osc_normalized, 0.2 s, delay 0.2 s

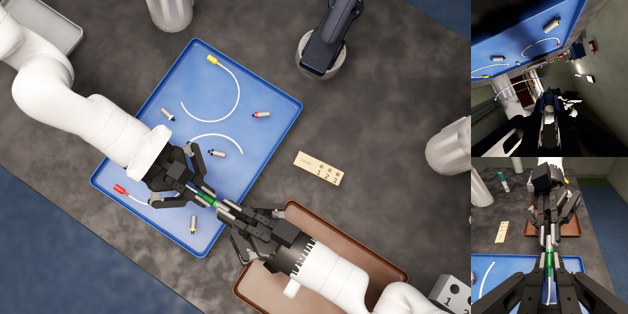R 389 -65 145, 5 79 -61, 100 -7 0, 11. L 394 -1 136, -7 -98 -19, 92 -14 37, 12. Camera 453 24 953, -18 -8 -98, -48 88 2

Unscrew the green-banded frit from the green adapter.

[0.000, 0.000, 0.000, 0.000, 0.000, 0.000, 1.00, -0.001, -0.015, -0.003, 0.002, 0.017, 0.007, 1.00]
